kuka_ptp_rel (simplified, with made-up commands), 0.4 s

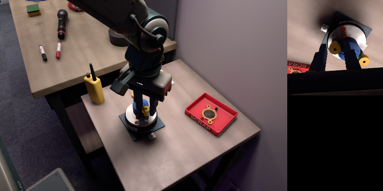R joints 32 27 19 111 -12 44 -25, 507 -132 98, 0 0 -100, -33 95 0, 29. Torso joints 360. Base. Camera 281 -396 511, 44 53 -73, 75 -66 -2

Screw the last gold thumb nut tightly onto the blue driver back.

PTP_REL {A1 8.71, A2 1.88, A3 11.07, A4 0.18, A5 -7.83, A6 1.11, A7 -38.14}
